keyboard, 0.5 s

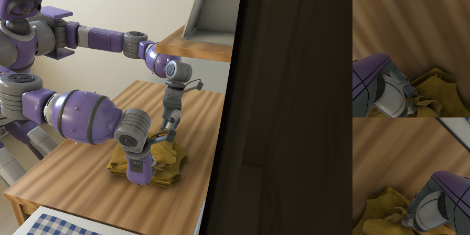R -52 527 651, 17 52 83, -16 85 -50, 0, tips 17 40 125, 22 52 126, 8 50 126, -13 48 122. L -12 529 810, -25 51 -82, -3 -85 -52, 0, tips 9 -37 123, 21 -47 125, 5 -54 127, -13 -48 122. Base. Camera 592, 2 49 87, 100 -3 0

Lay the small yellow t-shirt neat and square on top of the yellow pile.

R> r3 i1 l1 z12 thumb -5 -48 21 index 2 36 11 middle -1 24 6 ring 0 15 0 L> a1 r2 w1 k1 l1 z11 thumb -5 42 20 index 4 -35 12 middle -1 -23 7 ring 0 -13 0
